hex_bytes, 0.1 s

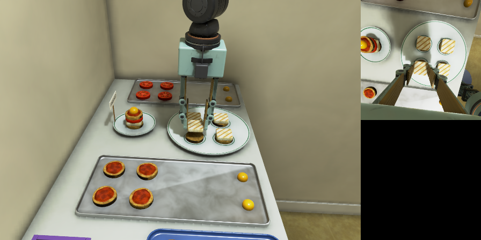R 60 450 681, -1 100 2, 100 1 -4, 48. Camera 521, 2 55 83, 100 -3 0

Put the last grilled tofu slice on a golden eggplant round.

801800800800800800BAC
